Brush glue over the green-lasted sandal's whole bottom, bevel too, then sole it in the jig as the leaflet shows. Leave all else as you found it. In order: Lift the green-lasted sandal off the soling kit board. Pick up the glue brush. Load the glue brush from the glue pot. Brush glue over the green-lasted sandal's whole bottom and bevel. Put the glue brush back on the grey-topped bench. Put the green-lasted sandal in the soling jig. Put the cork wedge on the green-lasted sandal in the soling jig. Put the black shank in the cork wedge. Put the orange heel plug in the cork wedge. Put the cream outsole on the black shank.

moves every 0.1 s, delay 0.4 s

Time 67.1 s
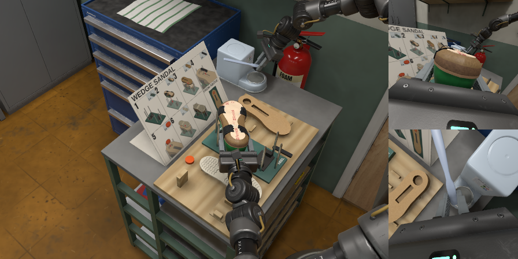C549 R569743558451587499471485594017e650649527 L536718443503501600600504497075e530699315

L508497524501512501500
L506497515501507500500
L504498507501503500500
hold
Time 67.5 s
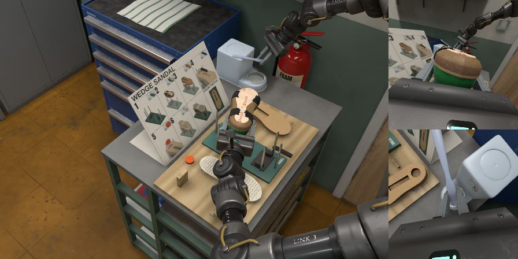C549 R571741561445584496461479590017e652650527 L542718459529500596596506471075e527695333

R500499498
hold
hold
hold
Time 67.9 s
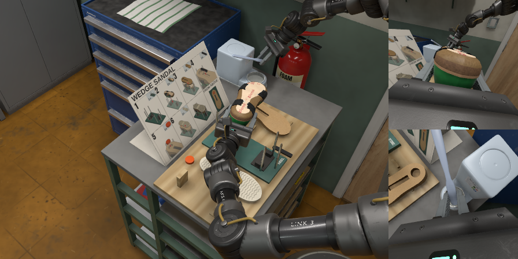C549 R571741561445583495461479590017e652650527 L544717465538500592592506462075e527693339

hold
hold
hold
L500498499501500499500
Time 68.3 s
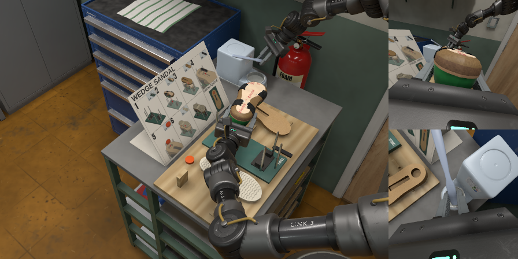C549 R571741561445583495461479590017e652650527 L544717464538500593592507462075e527693339

R501500502
R502502505
R502511505500501500500
R500525504
R498534503
R498534502 L500499500
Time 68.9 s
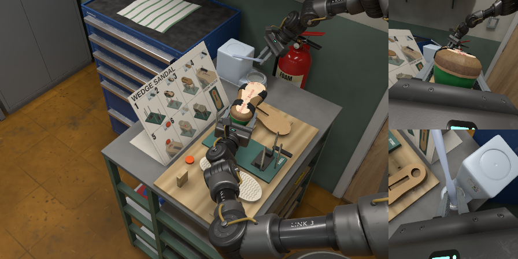C549 R571742562445583495461479590017e652650527 L544717464538500593592506462075e527693339

R499531501
R500528500
R501523499
R501517499
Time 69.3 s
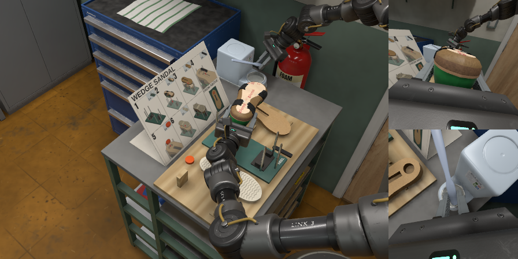C549 R571752563445584495462480590017e646661524 L544717464538500593592506462075e527693339

R501511500
hold
hold
hold
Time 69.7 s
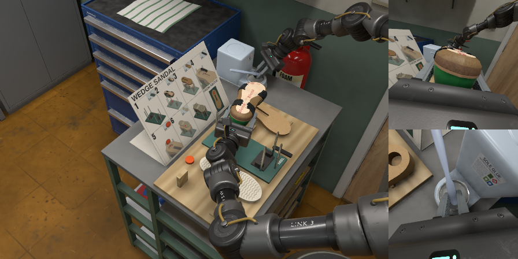C549 R571764564445584496462480590017e642671519 L544717464538500593592506462075e527693339

hold
hold
hold
hold
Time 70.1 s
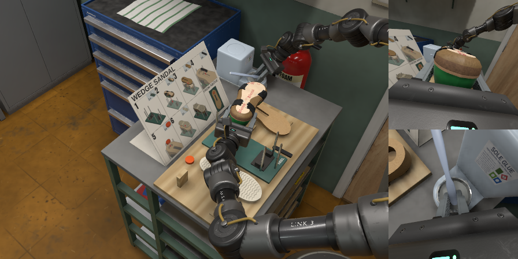C549 R571766564445583496462479590017e641673519 L544717464538500593592506462075e527693339

R500498499
R500496499
R500494500
R500492500
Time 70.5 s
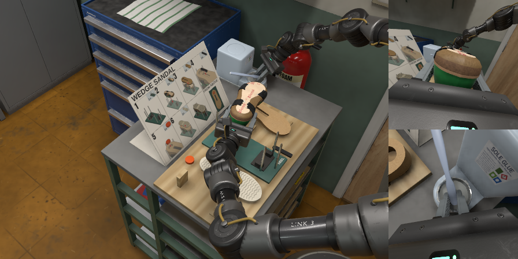C549 R571766564445583496462479590017e641673519 L544717464538500593592506462075e527693339

R500490499
R501489500
R501485500
R501479499
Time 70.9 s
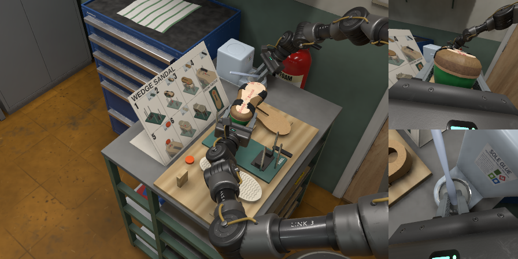C549 R571764564445583496462479590017e642670520 L544717464538500593592506462075e527693339

R501469498
R503457496
R504449490499500499500
R505448481498501498500
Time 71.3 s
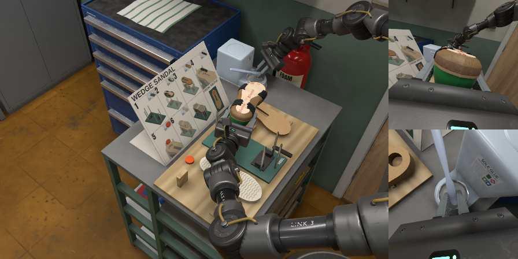C549 R571759564445583496462479590017e645664523 L544717464538500593592506462075e527693339

R506452471497502497500
R505456464497503497500
R505458460497503497500
R505460459496503496500
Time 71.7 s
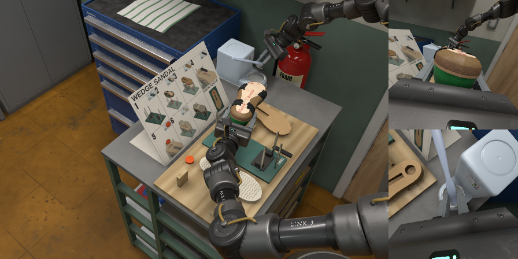C549 R572741561446584496463480591017e654647528 L544717465538500593592506462075e527693339

R505461460496503496500
R504460460496504496500
R502461458496504496500
R500462456495505495500
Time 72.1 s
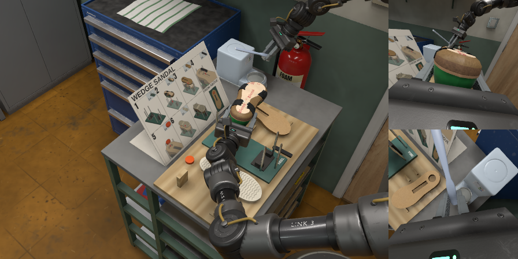C549 R574722546449586496466484593017e665634529 L544717464538500593592506462075e527693339

R496467455494506494500
R489470453493508492500
R482478452492509490500
R476486452490511489500
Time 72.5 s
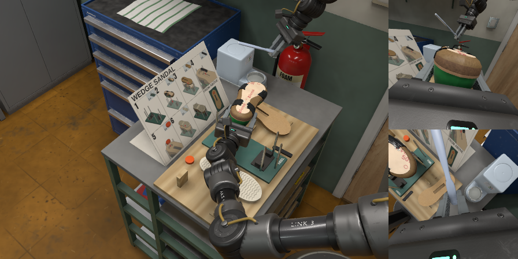C549 R576706529453588494471491595017e668625529 L544717464538500593592506462075e527693339

R470494455489513489500
R465501459489513488500e442492481
R465507465489512488500e442497478
R467511471490511490500
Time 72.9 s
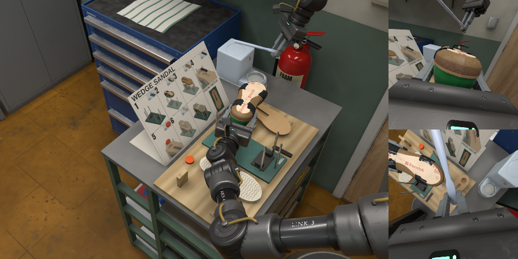C549 R571695509463592490483504598017e654617525 L544717464538500593592506462075e527693339

R474511479493509493500
R483508486496506495500
R491504493498503498500
R498501497499501500500
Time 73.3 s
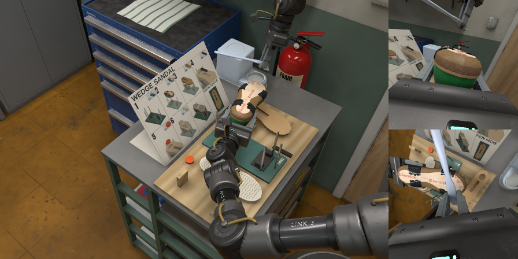C549 R557696493477595480504521598017e631616516 L544717464538500593592506462075e527693339

hold
R501499500
hold
hold
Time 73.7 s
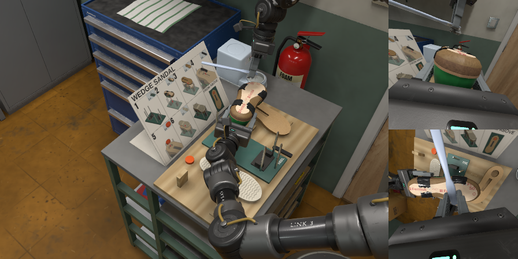C549 R550699488481595476512526596017e624618513 L543717464538500593592506462075e527693339

hold
hold
hold
hold
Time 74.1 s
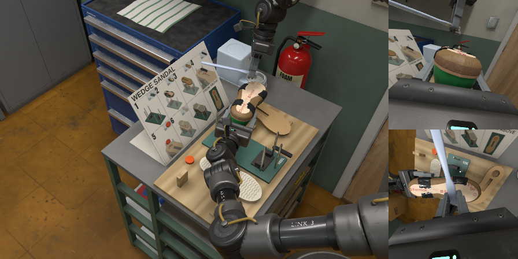C549 R550699488481595476512526596017e624618513 L544717464538500593592506462075e527693339

R501499500
hold
hold
hold
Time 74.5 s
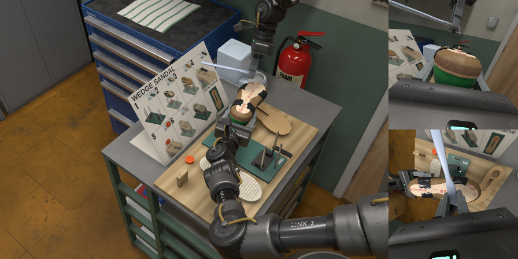C549 R550699488481595476512526596017e624618513 L544717464538500593592506462075e527693339

R504504504500500499500
R507509509501500498500
R511516515501499498500
R513520520500498498500
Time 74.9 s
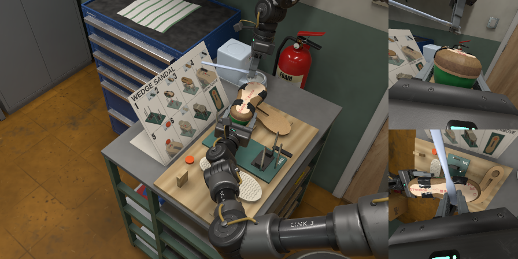C549 R550699488481595476512526596017e624618513 L544717464538500593592506462075e527693339

R514522521494498501500
R513521519488497505500
R510517513487498508500
R506511507490499507500
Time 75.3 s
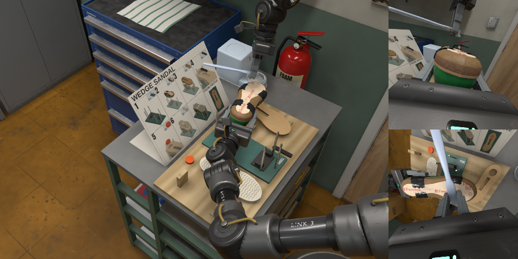C549 R553704493484596477512525596017e625621515 L544717464538500593592506462075e527693339

R502507500496500503500
R497506493503500498500
R494504487511500492500
R492500485516500489500
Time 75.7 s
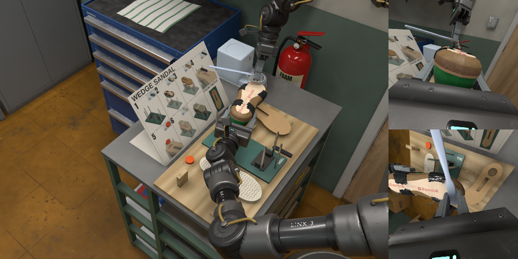C549 R558712500479591464507538592017e632629520 L544717464538500593592506462075e527693339

R492496484514500492500
R493495484508500495500
R494495486
R494495487
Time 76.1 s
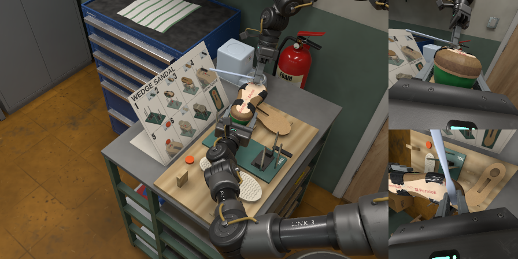C549 R557715497483594469509533594017e626628517 L544717464538501593592506462075e526693339

R494496487
R493496485
R492495484
R491495484
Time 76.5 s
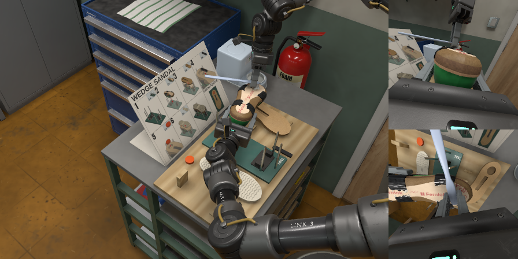C549 R553713491490597479511522597017e619625512 L543717464538500593592506462075e527693339

R491496484
R490496482
R490495480
R490494479e488493488
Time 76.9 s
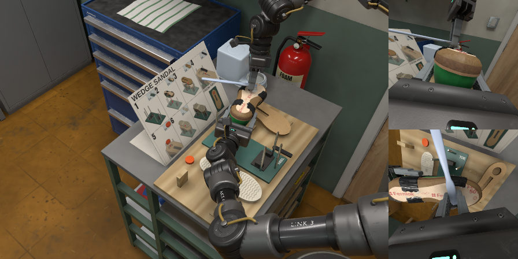C549 R550711485490597479511522597017e616624509 L543717464538500593592506462075e527693339

R492495478501499500500e488494488
R493495477e490497490
R493495476
R494495477
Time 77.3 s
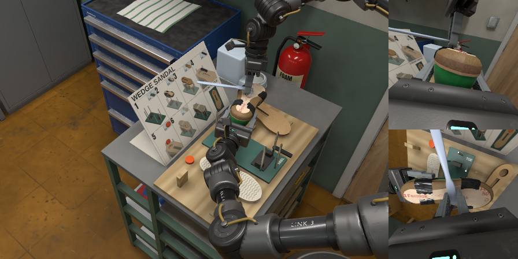C549 R546709478490597479511522597017e611622505 L543717464538500593592506462075e527693339

R494495476498500501500 L501497501500500500500
R494495477496500501500 L501496501498500501500
R494492479493500502500 L501494500495501503500
R494488479492501504500 L500492499492501504500
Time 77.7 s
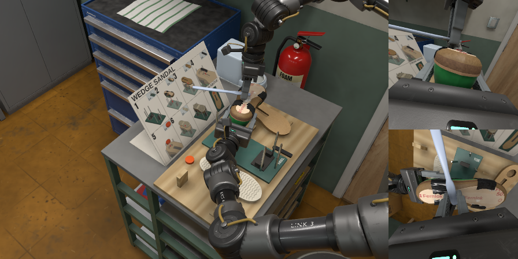C549 R543706469490597480510521597017e607621500 L543717464538500593593506462075e527694339

R493486482502502503500 L499492499490501504500
R491487484514503500500 L501493499491501504500
R488488485524504496500 L500494498493501503500
R487491486529505493500e461469426 L500495497495501502500
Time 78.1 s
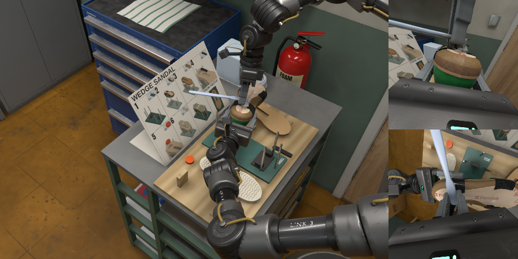C549 R540703460487596474510528596017e606621500 L543717464538507592592506462075e524689338

R488493489526504494500e467473425 L499496498496500502500
R492495494520503496500e478485441 L500496499497500502500
R500497499511502498500
R507498502
